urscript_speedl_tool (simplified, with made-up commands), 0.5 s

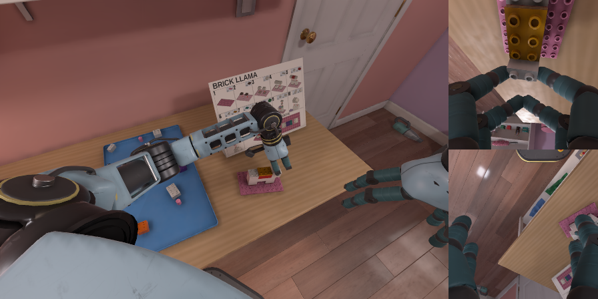R 288 323 119, 0 100 0, -88 0 48, 112, tips 19 -66 131, 19 66 131, -19 66 131, -19 -66 131. L 193 550 360, 37 92 -11, -11 16 98, 25, tips 18 20 129, 19 -21 130, -19 -5 125, -19 5 125. Base. Camera 643, 0 79 62, 100 0 0

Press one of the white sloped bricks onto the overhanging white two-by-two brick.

right: speedl(in_tool([-0.002, 0.000, 0.001, 0.00, 0.00, 0.00]), a=5)
right: rq_move(0)
right: set_thumb([0.000, 0.000, 0.000])
right: set_index([0.000, 0.000, 0.000])
right: set_middle([0.000, 0.000, 0.000])
right: set_ring([0.000, 0.000, 0.000])
left: speedl(in_tool([-0.006, -0.002, -0.026, 0.00, 0.00, 0.00]), a=5)
left: rq_move(232)
left: set_thumb([0.000, 0.000, 0.000])
left: set_index([0.000, 0.000, 0.000])
left: set_middle([0.000, 0.000, 0.000])
left: set_ring([0.000, 0.000, 0.000])
set_base([0.000, 0.000, 0.000])
